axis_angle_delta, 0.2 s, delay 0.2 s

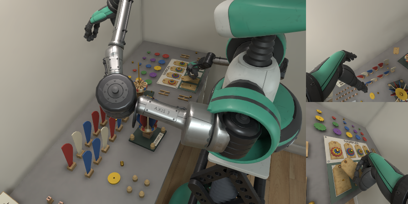R 309 -564 52, 5 -4 -100, 76 -65 6, 0, tips 18 37 106, 19 52 108, 7 44 67, -10 41 60, -21 40 54. L 499 -15 542, 0 0 -100, -100 0 0, 96, tips 15 12 123, 21 -106 124, 4 -106 125, -13 -107 122, -28 -104 102. Base. Camera 43 660 975, 29 -68 -68, -92 -39 0

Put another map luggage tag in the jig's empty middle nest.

right position: -0.8 -6.8 -0.3; rotation: -0.05 -0.03 -1.00 18.2; gripper: 0.1; thumb: 0.0 0.2 -0.1; index: 0.0 -0.3 -0.1; middle: 0.0 0.0 0.0; ring: 0.0 0.0 0.0; little: 0.0 0.0 0.0
left position: 0.0 0.0 0.0
base: 0.0 0.0 0.0
